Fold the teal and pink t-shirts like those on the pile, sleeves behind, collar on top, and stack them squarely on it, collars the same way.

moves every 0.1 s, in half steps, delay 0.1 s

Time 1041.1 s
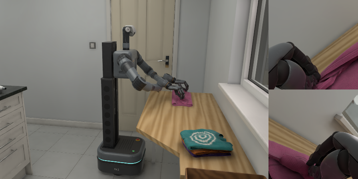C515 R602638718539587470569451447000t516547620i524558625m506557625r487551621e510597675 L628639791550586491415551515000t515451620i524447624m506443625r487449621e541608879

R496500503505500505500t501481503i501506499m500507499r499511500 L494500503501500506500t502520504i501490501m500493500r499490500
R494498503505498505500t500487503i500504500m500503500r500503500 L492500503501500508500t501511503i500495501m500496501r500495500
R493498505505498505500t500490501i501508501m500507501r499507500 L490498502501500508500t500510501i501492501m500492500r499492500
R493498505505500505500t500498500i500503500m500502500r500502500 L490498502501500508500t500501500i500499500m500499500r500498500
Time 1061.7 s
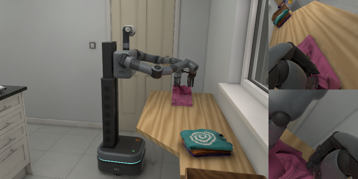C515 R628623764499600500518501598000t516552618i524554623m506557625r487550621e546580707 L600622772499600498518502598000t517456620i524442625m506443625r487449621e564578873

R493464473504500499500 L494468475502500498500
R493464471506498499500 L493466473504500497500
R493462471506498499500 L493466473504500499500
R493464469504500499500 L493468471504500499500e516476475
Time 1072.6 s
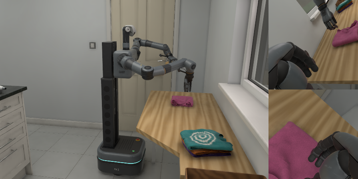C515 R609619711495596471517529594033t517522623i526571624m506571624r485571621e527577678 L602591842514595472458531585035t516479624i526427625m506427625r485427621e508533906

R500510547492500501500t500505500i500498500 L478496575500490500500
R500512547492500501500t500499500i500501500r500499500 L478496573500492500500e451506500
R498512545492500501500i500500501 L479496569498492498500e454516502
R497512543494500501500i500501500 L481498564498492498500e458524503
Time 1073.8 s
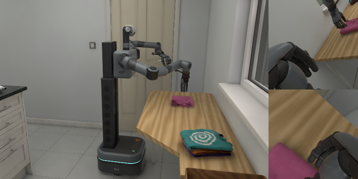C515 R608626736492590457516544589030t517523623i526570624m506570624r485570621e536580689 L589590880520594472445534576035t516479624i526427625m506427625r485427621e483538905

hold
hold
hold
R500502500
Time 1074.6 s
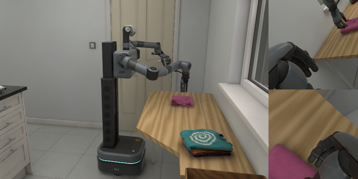C515 R608627737492590457516544588030t517523623i526570624m506570624r485570621e536580689 L588590881520594473445534576035t516479624i526427625m506427625r485427621e483538905

R501512504498502500500
R501510504
R500510502
R500510500500502498500
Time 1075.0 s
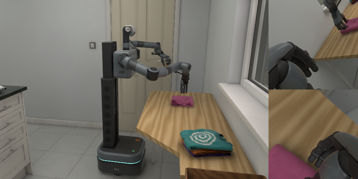C515 R608630738491589456517545588030t517523623i526570624m506570624r485570621e537581690 L588590881520594473445534576035t516479624i526427625m506427625r485427621e483538905

R500510500
R500510500
R498512502
R498512502
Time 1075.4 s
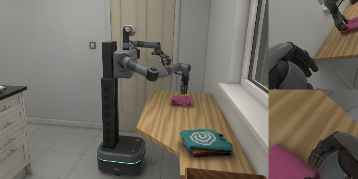C515 R608632738491589456518545588030t517523623i526570624m506570624r485570621e536582690 L588590881520594473445534576035t516479624i526427625m506427625r485427621e483538905

R500512500
R500512498
R500512500
R500510500
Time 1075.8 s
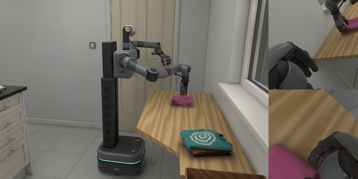C515 R608635738491589456518545588030t517523623i526570624m506570624r485570621e536583691 L588590881520594473445534576035t516479624i526427625m506427625r485427621e483538905

R500510500
R500510500
R500510500
R500510500
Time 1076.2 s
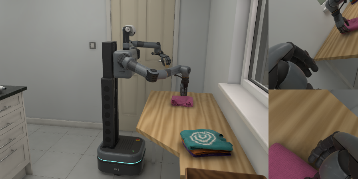C515 R608637738491589456518545588030t517523623i526570624m506570624r485570621e536584691 L588590881520594473445534576035t516479624i526427625m506427625r485427621e483538905

R500512500
R500512500
R500510498
R500508498
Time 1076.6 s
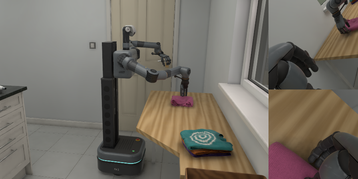C515 R608640738491589456518545588030t517523623i526570624m506570624r485570621e536585691 L588590881520594473445534576035t516479624i526427625m506427625r485427621e483538905

hold
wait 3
R500502498
R500504498
R498504498
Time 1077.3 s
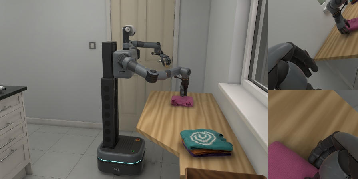C515 R608641738491589456518545588030t517523623i526570624m506570624r485570621e535586691 L588590881520594473445534576035t516479624i526427625m506427625r485427621e483538905

R498504498
R500504498
R500504498
R500504498
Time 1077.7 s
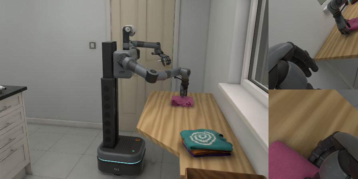C515 R608642737491589456518545588030t517523623i526570624m506570624r485570621e535586691 L588590881520594473445534576035t516479624i526427625m506427625r485427621e483538905

hold
R500502498
hold
hold
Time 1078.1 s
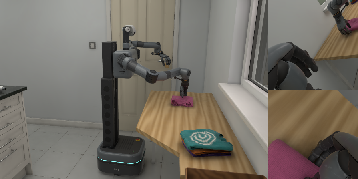C515 R608642737491589456518545588030t517523623i526570624m506570624r485570621e535586691 L588590881520594473445534576035t516479624i526427625m506427625r485427621e483538905

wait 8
R500502498
R500504498
R500504498
R500506498i500501501
hold
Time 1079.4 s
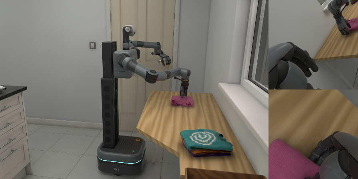C515 R608643737492589456518545588030t517523623i526569624m506570624r485570621e535586691 L588590881520594473445534576035t516479624i526427625m506427625r485427621e483538905

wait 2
Ri500503501
hold
Ri500504501
hold
Ri500502501
R499506494t501505500i500498500m500499500r500495500
R499504492t501516497i499492498m500496499r501493500
R499504492t503529490i499484495m500491497
R499502494t504535484i498479492m500488496r500495500
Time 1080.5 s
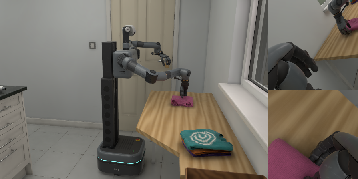C515 R608643736492590456518545588023t517528623i525566624m506569624r486567621e535587691 L588590881520594473445534576035t516479624i526427625m506427625r485427621e483538905

R497502494t504528487i499483494m500489497r500496500
R497502494t503521490r500496500
R499502494t504522489i499483494m500494498r500497500
R499504492i498482493m500492498r500496500
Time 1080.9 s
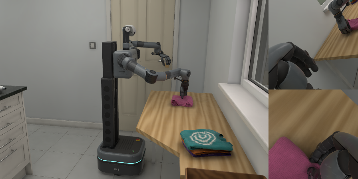C515 R607644735491589456518545588000t518544619i525559623m506561622r486561621e534587690 L588590881520594473445534576035t516479624i526427625m506427625r485427621e483538905

R498506490t504524487i498480492m500491497r500496500
R499506492m500491497
R497504492t504525486i498479491m500490496r500497500
R497504492t504526486
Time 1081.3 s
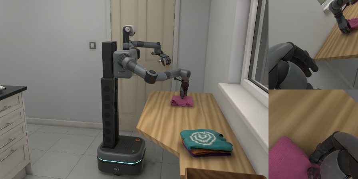C515 R607644734492590456518545588000t518543619i525559623m506560623r487557621e533587689 L588590881520594473445534576035t516479624i526427625m506427625r485427621e483538905

R499504492i498479491m500490496r500498500
R499504492t504527486
Ri498478491m500489496r500498500
Rt504527485
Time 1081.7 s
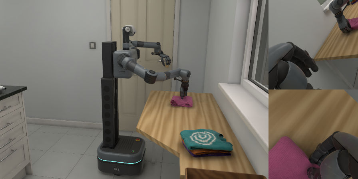C515 R607644733492590456518545588000t517543620i525558624m506559624r487555621e533587688 L588590881520594473445534576035t516479624i526427625m506427625r485427621e483538905

R499504496t505528484i498477490
Rt505529484m500488495r500498500
hold
R500502498
Ri498476489m500488494
Rt505530483
hold
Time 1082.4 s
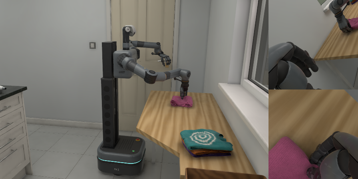C515 R607644732492589456518545588000t517543621i524558625m506559625r487552621e533587688 L588590881520594473445534576035t516479624i526427625m506427625r485427621e483538905

Rr500499500
hold
R500498498
R500492498
R500482498502502500500m500487494
R500474498
R500470498502500500500
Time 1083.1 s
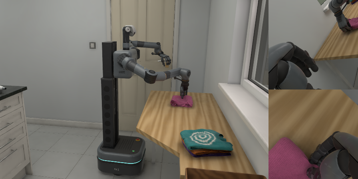C515 R607641732491590457519544588000t517543621i524558625m506558625r487552621e533586688 L588590881520594473445534576035t516479624i526427625m506427625r485427621e483538905

R500468500504500501500
R500466500504500501500t505531483
R500462498504500499500
R499460496506500499500
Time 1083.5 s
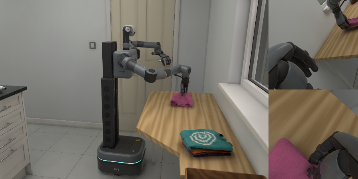C515 R607634732491591459518542589000t517543621i524558625m506558625r487552621e533584687 L588590881520594473445534576035t516479624i526427625m506427625r485427621e483538905

R499458496506500499500i498475489
R499458496506500499500r500499500
R499458496506500499500i498475488
R499460496508500499500i498475488m500486494
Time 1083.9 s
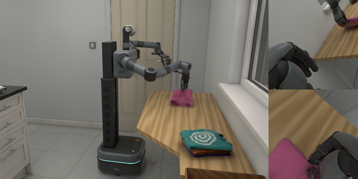C515 R607625731492593463519537591000t517543621i524558625m506559625r487552622e532581685 L588590881520594473445534576035t516479624i526427625m506427625r485427621e483538905

R499462496508500499500t505532482r500499499
R497464496508500499500
R499466496508500499500i498474488m500486493
R499470494506500499500r500499500
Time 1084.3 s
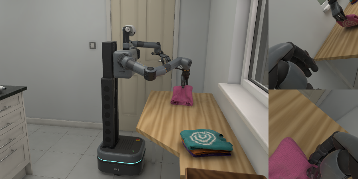C515 R606617731493595469519532593000t517543621i524558625m506558625r487551621e531579683 L588590881520594473445534576035t516479624i526427625m506427625r485427621e483538905

R499474494506500499500
R500476498506500499500
R500480498504500499500t505533481r500499500
R500488498
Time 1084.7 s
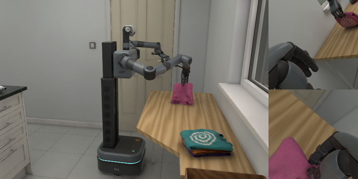C515 R606611730494596473519527594000t517543621i524557625m506558625r487550621e530578681 L588590881520594473445534576035t516479624i526427625m506427625r485427621e483538905

hold
R500498500
hold
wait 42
R500492498502500500500
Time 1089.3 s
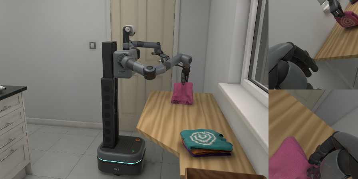C515 R606610730494596474519527594000t517543621i524558625m506558625r487550621e530577681 L588590881520594473445534576035t516479624i526427625m506427625r485427621e483538905

R499486496504500499500
R499482496506500499500
R497480496506500499500
R497476496506500497500
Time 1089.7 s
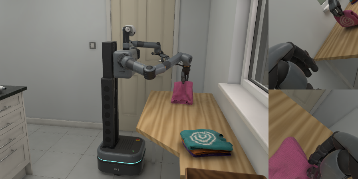C515 R606607729495597477520524595000t517543621i524558626m506558625r487550621e530577681 L588590881520594473445534576035t516479624i526427625m506427625r485427621e483538905

R499474496506500497500
R500472498506500499500
R500468498506500499500
R499468496508502499500
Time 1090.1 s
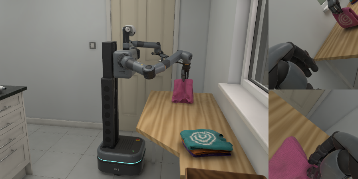C515 R606601729496598481520519596000t517543621i524558626m506558625r487550621e529575680 L588590881520594473445534576035t516479624i526427625m506427625r485427621e483538905

R499468496508502499500
R499466496508502499500e497488494
R500462498510502498500e497482492
R502460500510502498500e502486498
